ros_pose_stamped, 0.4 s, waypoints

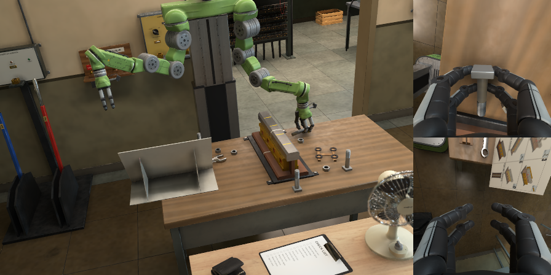R 418 -610 371, 26 6 -96, 96 10 27, 32, tips 18 -23 147, 18 25 147, -18 24 147, -18 -24 147. L 412 409 26, -3 9 -100, 97 26 -1, 29, tips 19 23 146, 18 -22 146, -18 -13 143, -18 14 144. Base. Camera 2231 -338 1099, -87 9 -48, 17 98 -12
right_pose: {position: {x: 0.4180, y: -0.6100, z: 0.3713}, orientation: {x: 0.660, y: 0.739, z: 0.110, w: 0.080}}
right_gripper: {position: 0.0321}
right_thumb: {thumb_x: 0.0185, thumb_y: -0.0233, thumb_z: 0.1467}
right_index: {index_x: 0.0184, index_y: 0.0248, index_z: 0.1467}
right_middle: {middle_x: -0.0184, middle_y: 0.0238, middle_z: 0.1472}
right_ring: {ring_x: -0.0184, ring_y: -0.0237, ring_z: 0.1471}
left_pose: {position: {x: 0.4123, y: 0.4091, z: 0.0255}, orientation: {x: -0.609, y: -0.791, z: -0.025, w: 0.038}}
left_gripper: {position: 0.0287}
left_thumb: {thumb_x: 0.0187, thumb_y: 0.0230, thumb_z: 0.1457}
left_index: {index_x: 0.0184, index_y: -0.0217, index_z: 0.1462}
left_middle: {middle_x: -0.0184, middle_y: -0.0134, middle_z: 0.1434}
left_ring: {ring_x: -0.0184, ring_y: 0.0142, ring_z: 0.1439}
base: {forward: 0.0000, left: 0.0000, turn_left: 0.000}

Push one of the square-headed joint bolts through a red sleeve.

right_pose: {position: {x: 0.4546, y: -0.5158, z: 0.3210}, orientation: {x: 0.564, y: 0.793, z: 0.200, w: 0.111}}
right_gripper: {position: 0.0113}
right_thumb: {thumb_x: 0.0185, thumb_y: -0.0127, thumb_z: 0.1457}
right_index: {index_x: 0.0184, index_y: 0.0115, index_z: 0.1453}
right_middle: {middle_x: -0.0184, middle_y: 0.0118, middle_z: 0.1451}
right_ring: {ring_x: -0.0184, ring_y: -0.0122, ring_z: 0.1450}
left_pose: {position: {x: 0.4128, y: 0.4086, z: 0.0418}, orientation: {x: -0.609, y: -0.791, z: -0.029, w: 0.041}}
left_gripper: {position: 0.0144}
left_thumb: {thumb_x: 0.0186, thumb_y: -0.0131, thumb_z: 0.1262}
left_index: {index_x: 0.0184, index_y: 0.0252, index_z: 0.1152}
left_middle: {middle_x: -0.0184, middle_y: 0.0216, middle_z: 0.1213}
left_ring: {ring_x: -0.0184, ring_y: -0.0226, ring_z: 0.1200}
base: {forward: -0.0004, left: 0.0001, turn_left: 0.000}
